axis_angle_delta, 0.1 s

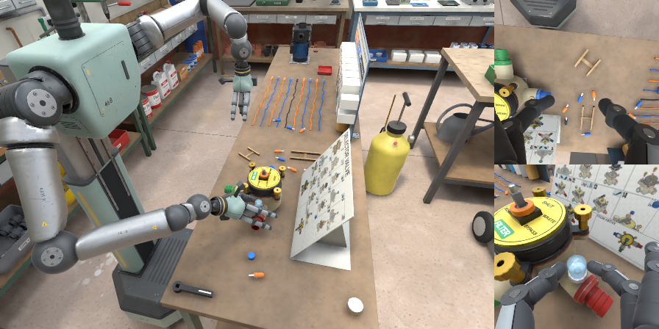R 573 -52 113, 61 61 -50, 71 -70 1, 25, tips 0 -22 144, 23 89 140, 0 21 146, -23 94 137. L 454 302 284, 0 0 -100, -1 100 0, 57, tips 0 38 145, 23 -103 129, 0 -36 147, -23 -103 129. Base. Camera 725 -681 857, -21 73 -65, 97 23 -5

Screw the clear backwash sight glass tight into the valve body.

right position: 0.2 -0.1 0.0; rotation: 0.00 0.00 1.00 20.5; gripper: 2.6; thumb: 0.0 -0.1 0.0; index: 0.0 0.3 -0.2; middle: 0.0 0.1 0.0; ring: 0.0 0.1 -0.1
left position: 0.0 0.0 0.0; gripper: 5.7; thumb: 0.0 0.0 0.0; index: 0.0 0.0 0.0; middle: 0.0 0.0 0.0; ring: 0.0 0.0 0.1
base: 0.0 0.0 0.0
